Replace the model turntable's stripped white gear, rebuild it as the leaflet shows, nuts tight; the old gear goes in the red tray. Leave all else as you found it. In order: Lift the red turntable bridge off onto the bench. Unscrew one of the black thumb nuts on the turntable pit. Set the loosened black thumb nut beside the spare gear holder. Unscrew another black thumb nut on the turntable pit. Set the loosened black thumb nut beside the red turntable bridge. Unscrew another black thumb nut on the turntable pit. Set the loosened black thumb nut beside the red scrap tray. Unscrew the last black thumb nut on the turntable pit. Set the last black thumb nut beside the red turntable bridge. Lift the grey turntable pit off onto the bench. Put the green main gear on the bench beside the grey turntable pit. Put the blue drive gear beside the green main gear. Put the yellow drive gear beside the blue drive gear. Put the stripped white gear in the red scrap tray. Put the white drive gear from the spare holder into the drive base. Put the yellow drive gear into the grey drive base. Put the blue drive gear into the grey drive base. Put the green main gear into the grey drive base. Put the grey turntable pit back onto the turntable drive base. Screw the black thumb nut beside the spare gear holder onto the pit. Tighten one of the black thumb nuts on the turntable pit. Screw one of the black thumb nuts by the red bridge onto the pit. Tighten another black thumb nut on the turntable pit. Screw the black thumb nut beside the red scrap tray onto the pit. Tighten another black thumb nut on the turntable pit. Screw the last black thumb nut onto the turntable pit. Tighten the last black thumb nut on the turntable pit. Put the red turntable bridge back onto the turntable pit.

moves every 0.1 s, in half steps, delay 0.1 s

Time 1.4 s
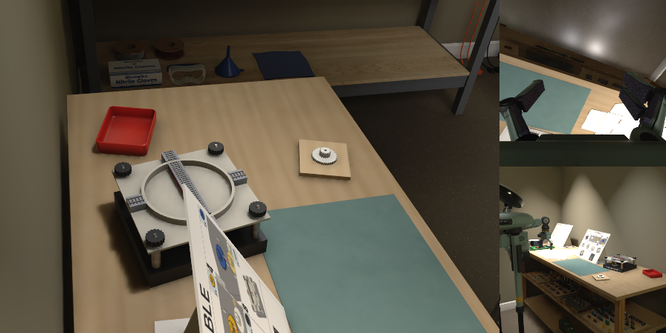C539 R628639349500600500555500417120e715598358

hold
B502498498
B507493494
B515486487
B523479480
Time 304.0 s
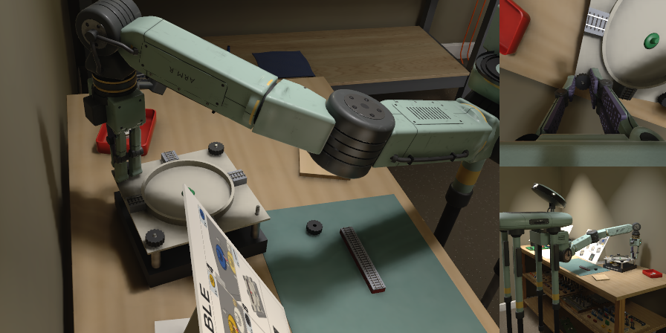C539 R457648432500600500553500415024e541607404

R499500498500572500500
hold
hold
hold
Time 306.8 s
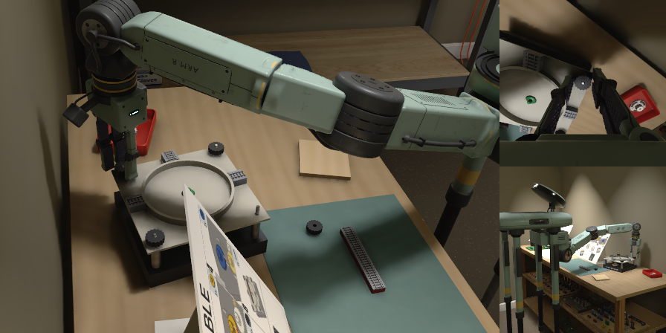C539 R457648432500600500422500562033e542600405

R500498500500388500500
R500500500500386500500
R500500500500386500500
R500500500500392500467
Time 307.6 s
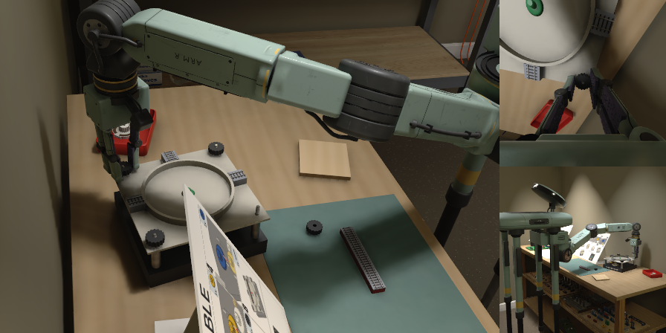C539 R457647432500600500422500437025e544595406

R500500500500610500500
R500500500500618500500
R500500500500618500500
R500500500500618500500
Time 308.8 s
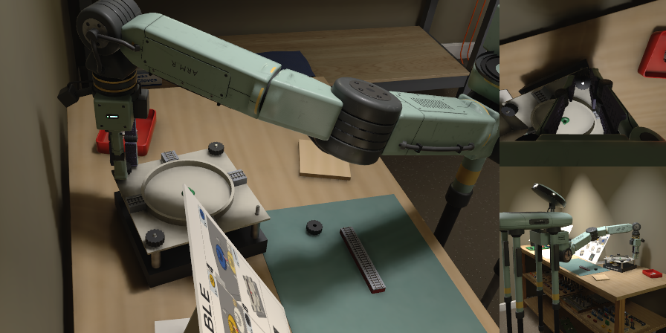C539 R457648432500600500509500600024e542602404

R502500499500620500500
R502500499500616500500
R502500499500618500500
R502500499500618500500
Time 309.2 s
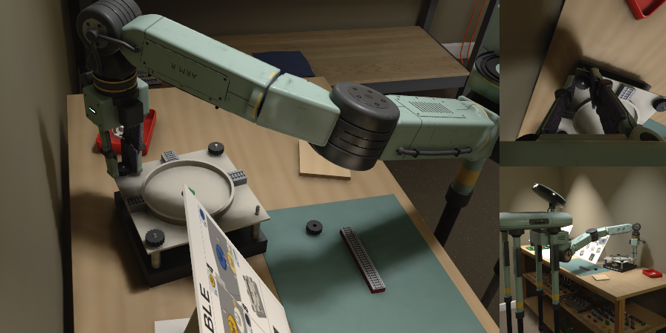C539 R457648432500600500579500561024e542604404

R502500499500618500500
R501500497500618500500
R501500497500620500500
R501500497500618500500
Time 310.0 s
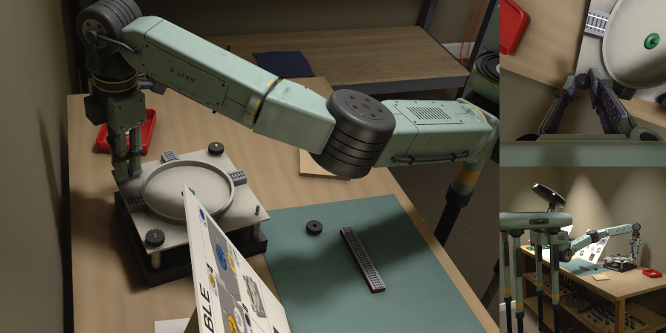C539 R457648432500600500554500416024e541607404

R499500498500572500500
hold
hold
hold
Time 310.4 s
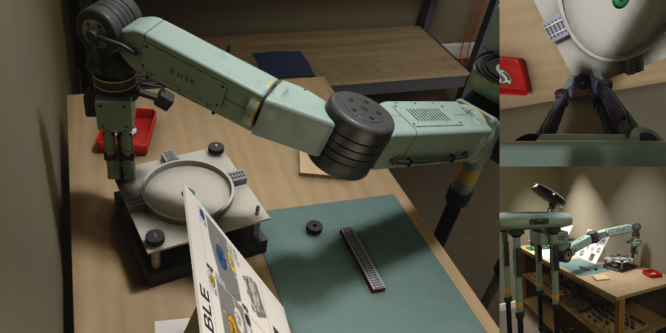C539 R457648432500600500504500400024e540608404

R499500498500490500510
R499500498500474500509
R499500498500440500500
R500498500500408500500
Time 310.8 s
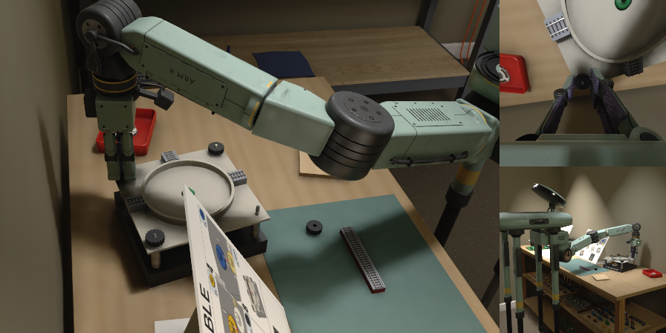C539 R457648432500600500511500401029e540608404

R500498500500388500500
R500500500500386500500
R500502500500386500500
R500500500500386500500
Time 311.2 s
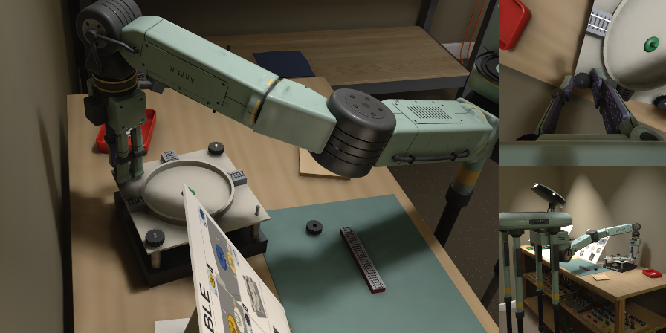C539 R457647431500600500573500432033e541607404

R500500500500388500500
R500500500500388500500
R500500500500386500500
R500498500500388500500
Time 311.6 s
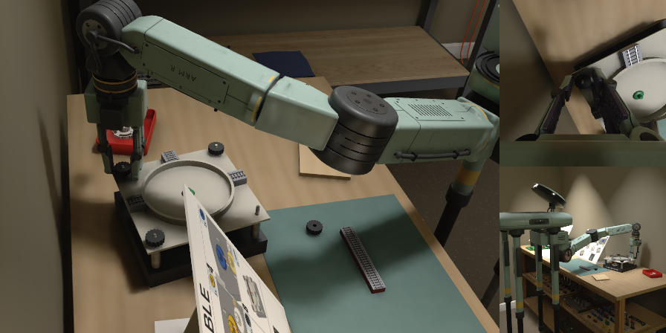C539 R457648431500600500600500506033e541605404

R500500500500388500500
R500500500500386500500
R500500500500386500500
R500500500500386500500
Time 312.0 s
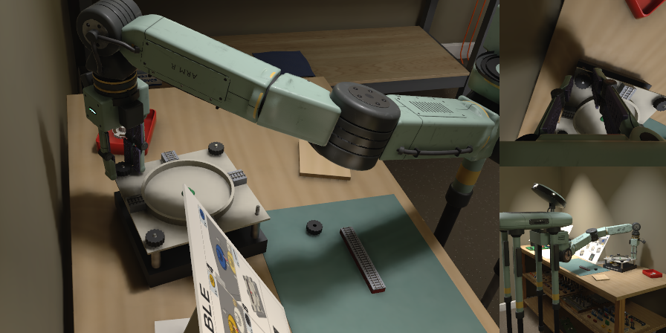C539 R457648432500600500565500576033e542604404

R500500500500388500500
R500500500500388500500
R500500500500386500500
R500500500500384500500
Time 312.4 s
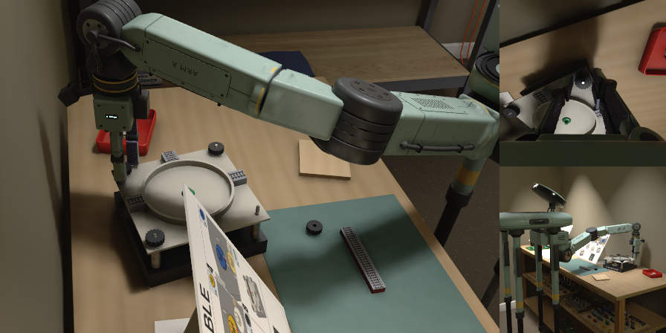C539 R457648431500600500492500600033e542602404

R501500502500386500500
R500500500500388500500
R500500500500386500500
R500500500500384500500
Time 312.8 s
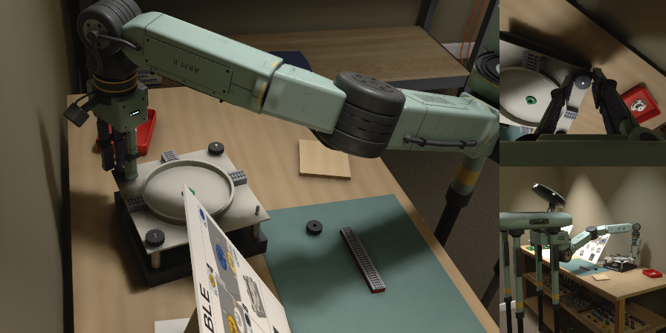C539 R457648432500600500423500563033e543599405

R500498500500386500500e501496502
R500500500500388500500
R500502500500388500500
R500500500500392500467
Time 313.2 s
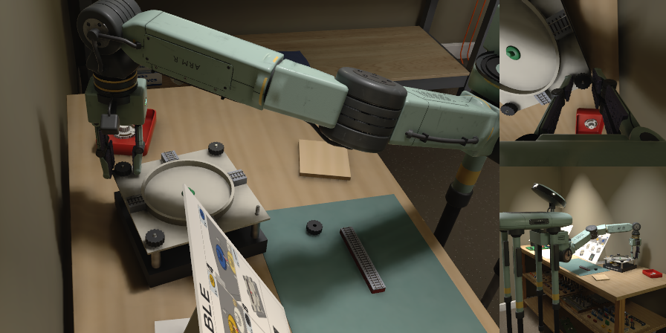C539 R457648432500600500401500488033e543598405

R500498500500420500500
R500500500500460500500
R500500500502526499500
R498500501502582499500
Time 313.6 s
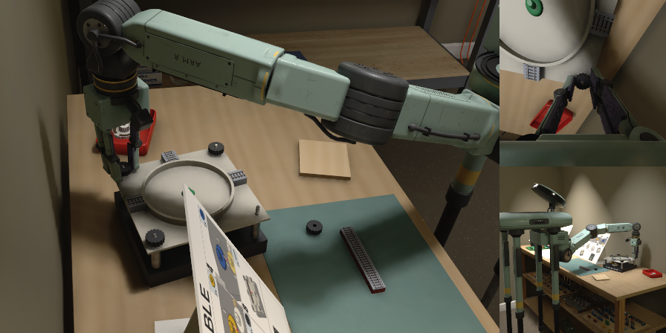C539 R458648432500600500422500437025e543596406

R498500501500612500500
R500500500501618502500
R500500500501622502500
R500500500500618500500
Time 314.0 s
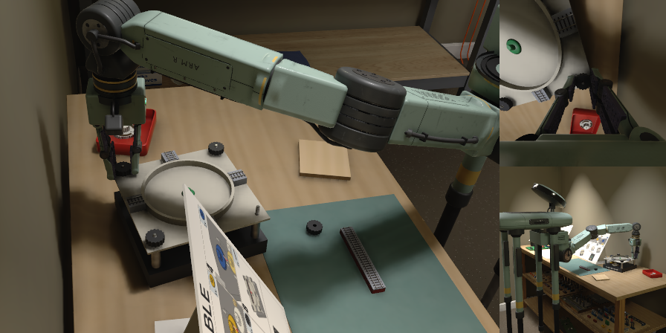C539 R457648432500600500400500500024e543598405

R500500500500616500500
R500500500501618502500
R500500500500618500500
R500500500500620500500
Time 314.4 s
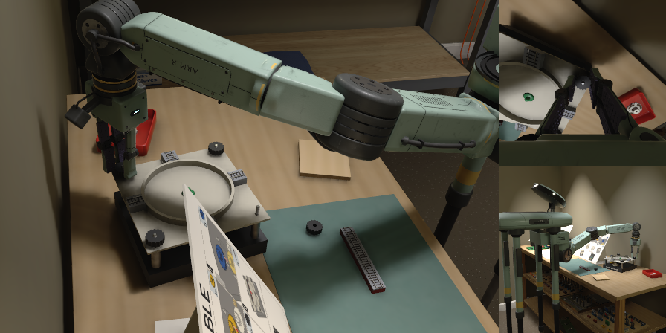C539 R457648431500600500431500573024e542601405

R500500500502618499500
R500500500502616499500
R502500499500616500500
R502500499500620500500
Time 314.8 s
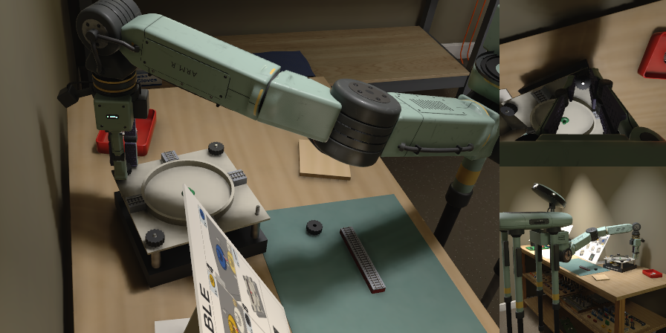C539 R457648432500600500508500600024e542603404

R502500499500618500500
R502500499500620500500
R502500499500616500500
R502500499500616500500
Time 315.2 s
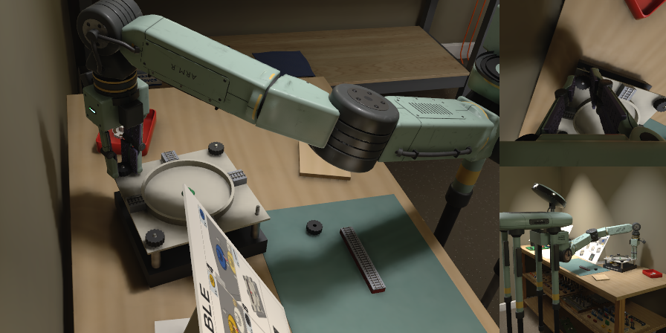C539 R457648432500600500580500561024e541605404

R501500497500616500500
R501500497500618500500
R501498497500618500500
R501498497500616500500
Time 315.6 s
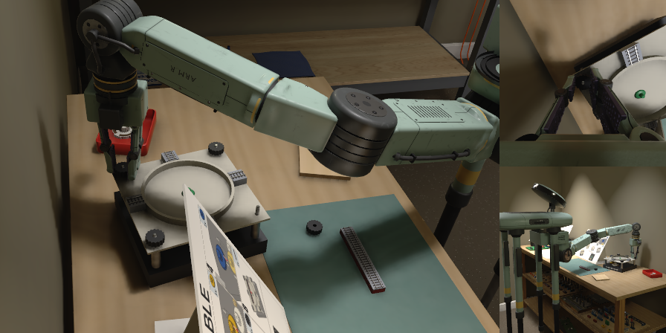C539 R457648432500600500598500482024e541606404

R499498498500618500500
R499498498500616500500
R499498498500616500500
R499498498500610500500
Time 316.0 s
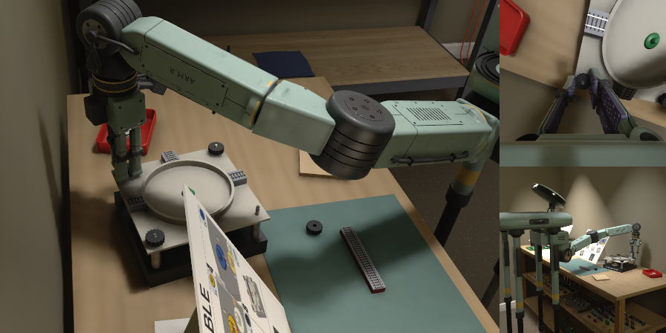C539 R457648432500600500553500415024e541608404

R499498498500572500500
hold
hold
hold
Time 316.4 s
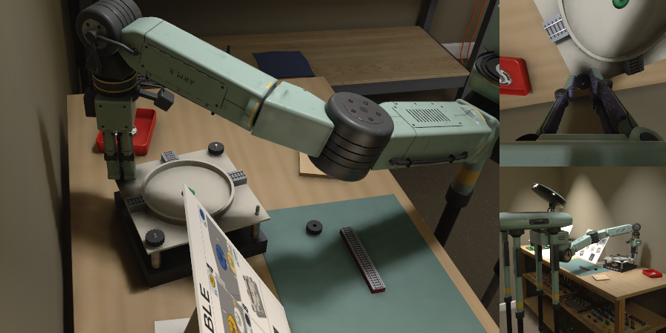C539 R457648432501600500504500400024e540608404

R499498498500490500510
R499498498500474500509
R499500498500438500500
R498500501500408500500
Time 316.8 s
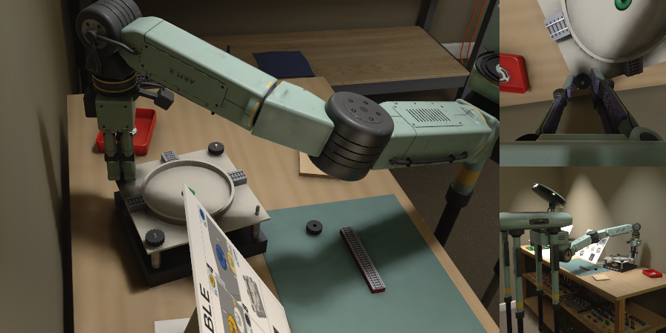C539 R457648432501600500511500401031e540608404

R500500500500390500500
R500500500500388500500
R500500500500386500500
R500500500500388500500
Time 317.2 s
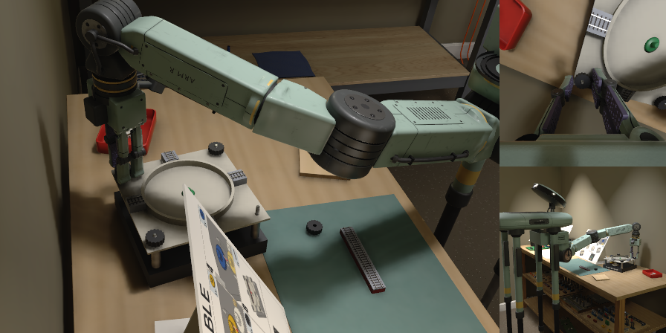C539 R457648432500600500574500432033e541607404

R500500500500386500500
R500500500500388500500
R500500500500386500500
R500500500500386500500
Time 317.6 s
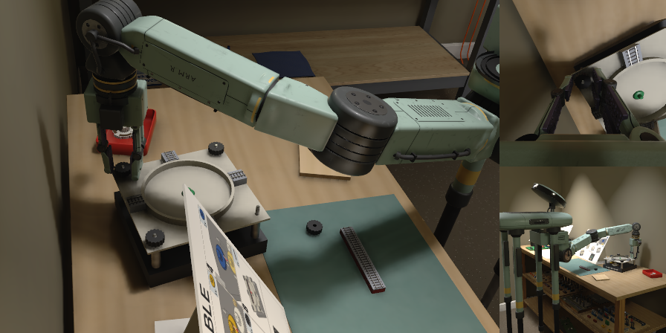C539 R457648432500600500600500506033e541606404

R500500500500386500500
R500500500500386500500
R500500500500386500500
R500500500500386500500
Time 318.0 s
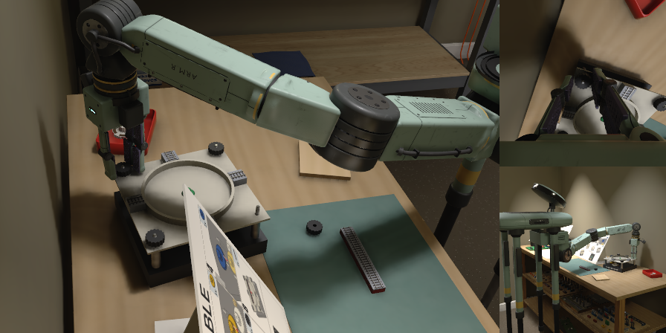C539 R457648432500600500566500575033e542604404

R500500500500386500500
R500500500500384500500
R500498500500388500500
R500500500500386500500
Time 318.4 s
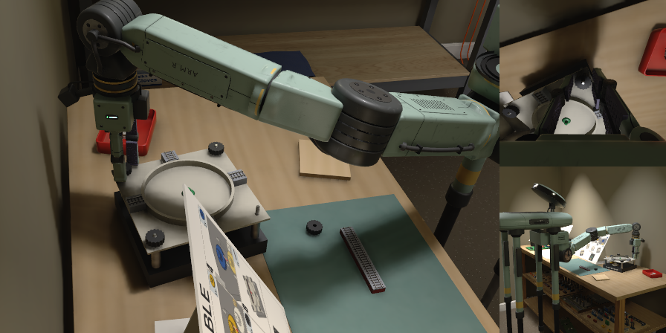C539 R457648432500600500491500600033e542602404

R500500500500388500500
R500500500500386500500
R500500500500388500500
R501500502502386499500
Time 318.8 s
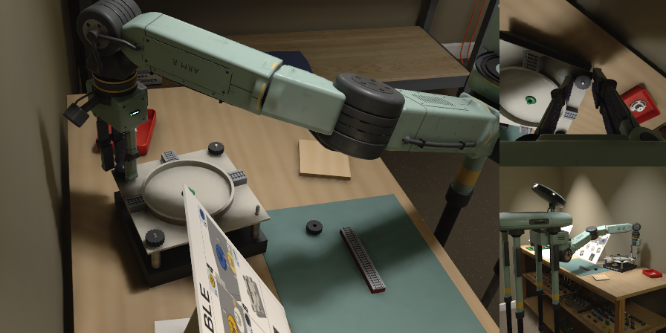C539 R457648431500600500422500563033e543600405

R500500500500386500500
R500498500500384500500
R500500500500386500500
R500500500500394500467
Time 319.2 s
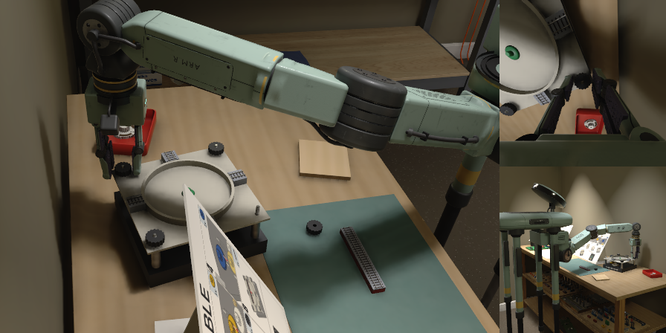C539 R457648432500600500401500487033e543597406

R500500500500422500500
R500498500500462500500
R502500499500526500500
R499500498500580500500
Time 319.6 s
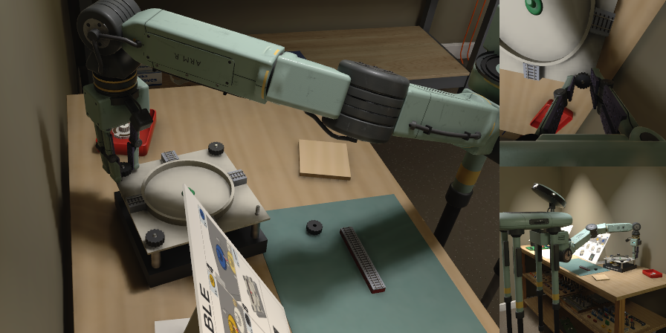C539 R457648432500600500422500437025e544595406

R499500498500608500500
R499500498500612500500
R499500498500612500500
R499500498500612500500
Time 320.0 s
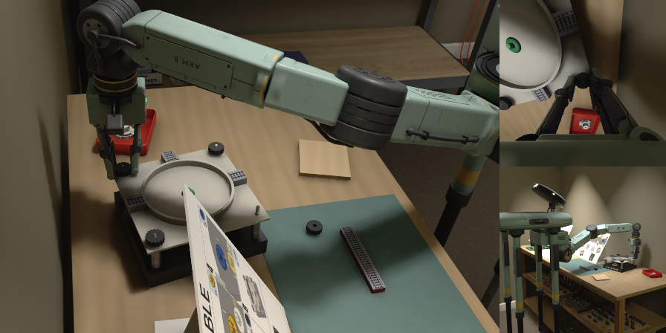C539 R457648432500600500400500498024e543598406

R499500498500614500500
R499500498500612500500
R499500498500612500500
R499500498500614500500
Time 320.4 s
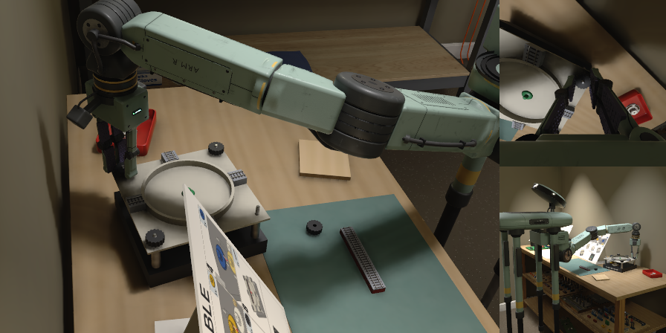C539 R457648432500600500429500570024e542600405

R499500498500614500500
R500500500500614500500
R500500500500612500500
R500500500500612500500
